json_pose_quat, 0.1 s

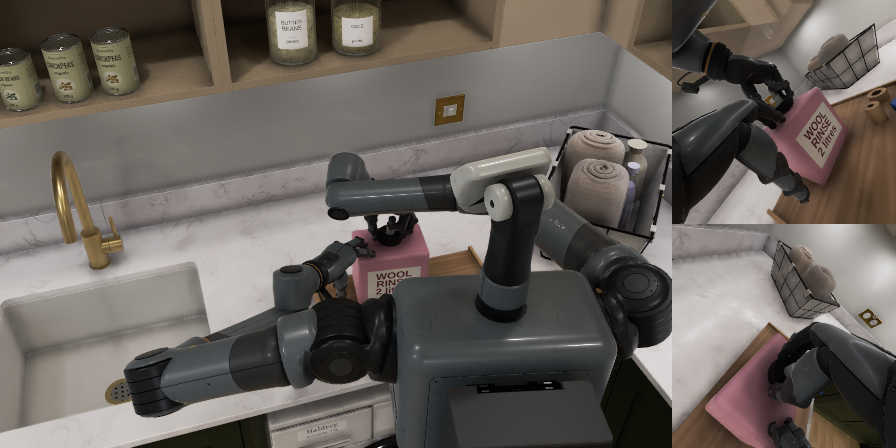R 584 95 1099, 0 1 -100, 27 -96 -1, 41, tips 18 18 123, 26 74 124, 6 78 124, -14 43 57. L 495 177 1059, 42 -31 -85, -68 51 -52, 96, tips 17 13 122, 29 -104 124, 6 -107 125, -13 -40 66. Camera -619 228 2108, 78 -1 -63, -4 -100 -3
{"right": {"position": [0.584, 0.095, 1.099], "rotation": [0.006, -0.990, -0.138, 0.001], "gripper": 0.041, "thumb": [0.018, 0.018, 0.123], "index": [0.026, 0.074, 0.124], "middle": [0.006, 0.078, 0.124], "ring": [-0.014, 0.043, 0.057]}, "left": {"position": [0.495, 0.177, 1.059], "rotation": [0.126, -0.430, 0.861, -0.241], "gripper": 0.096, "thumb": [0.017, 0.013, 0.122], "index": [0.029, -0.104, 0.124], "middle": [0.006, -0.107, 0.125], "ring": [-0.013, -0.040, 0.066]}}

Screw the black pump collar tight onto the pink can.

{"right": {"position": [0.584, 0.097, 1.096], "rotation": [0.009, -0.991, -0.130, 0.007], "gripper": 0.027, "thumb": [0.027, 0.059, 0.107], "index": [0.024, 0.053, 0.119], "middle": [0.006, 0.054, 0.116]}, "left": {"position": [0.496, 0.180, 1.050], "rotation": [0.117, -0.434, 0.863, -0.230], "gripper": 0.086, "index": [0.028, -0.092, 0.127], "middle": [0.006, -0.100, 0.126], "ring": [-0.013, -0.040, 0.067]}}
